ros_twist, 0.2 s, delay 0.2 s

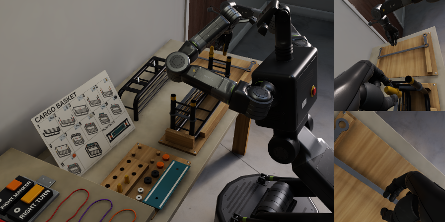R 576 -429 102, -9 77 -63, 7 -62 -78, 19, tips 15 30 124, 24 64 126, 6 64 125, -10 41 66, -21 39 59. L 370 -100 305, 0 1 -100, -60 80 1, 4, tips 16 -34 124, 16 -61 125, 7 -45 63, -10 -43 56, -22 -42 51. Base. Camera -332 1403 1180, 45 -66 -60, -83 -56 0

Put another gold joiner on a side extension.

right_twist: {linear: {x: 0.000, y: -0.002, z: -0.001}, angular: {x: 0.00, y: 0.00, z: 0.00}}
right_gripper: {position: 0.019}
right_thumb: {thumb_x: 0.000, thumb_y: 0.000, thumb_z: 0.000}
right_index: {index_x: 0.000, index_y: 0.000, index_z: 0.000}
right_middle: {middle_x: 0.000, middle_y: 0.000, middle_z: 0.000}
right_ring: {ring_x: 0.000, ring_y: 0.000, ring_z: 0.000}
right_little: {little_x: 0.000, little_y: 0.000, little_z: 0.000}
left_twist: {linear: {x: 0.000, y: -0.043, z: -0.069}, angular: {x: 0.00, y: 0.01, z: -0.02}}
left_gripper: {position: 0.000}
left_thumb: {thumb_x: 0.000, thumb_y: 0.000, thumb_z: 0.000}
left_index: {index_x: 0.000, index_y: 0.000, index_z: 0.000}
left_middle: {middle_x: 0.000, middle_y: 0.000, middle_z: 0.000}
left_ring: {ring_x: 0.000, ring_y: 0.000, ring_z: 0.000}
left_little: {little_x: 0.000, little_y: 0.000, little_z: 0.000}
cmd_vel: {linear: {x: 0.000, y: 0.000}, angular: {z: 0.00}}
